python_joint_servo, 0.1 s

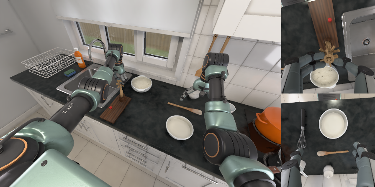R joints 61 -21 53 -11 -115 -76, 640 -49 245, 0 0 -100, 0 100 0, 126, tips 0 -75 146, 12 74 147, -12 74 147. L joints 66 20 33 8 -100 -122, 661 450 192, 0 0 -100, 25 97 0, 16, tips 0 19 130, 12 -15 131, -12 -13 130. Torso joints 856. Base. Head 26 44. Camera 130 37 712, 65 31 -69, 43 -90 0
right.servo_j([1.061, -0.359, 0.925, -0.191, -2.006, -1.335])
right.gripper.move(0.126)
right.move_thumb(0.000, -0.075, 0.146)
right.move_index(0.012, 0.074, 0.147)
right.move_middle(-0.012, 0.074, 0.147)
left.servo_j([1.153, 0.358, 0.580, 0.140, -1.754, -2.130])
left.gripper.move(0.016)
left.move_thumb(0.000, 0.019, 0.130)
left.move_index(0.012, -0.015, 0.131)
left.move_middle(-0.012, -0.013, 0.130)
torso.move(0.856)
base.move(0.000, 0.000, 0.000)
head.move(0.446, 0.763)

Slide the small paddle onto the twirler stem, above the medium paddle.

left.servo_j([1.150, 0.357, 0.571, 0.141, -1.741, -2.131])
left.gripper.move(0.013)
left.move_thumb(0.000, 0.018, 0.129)
left.move_index(0.012, -0.012, 0.130)
left.move_middle(-0.012, -0.012, 0.130)
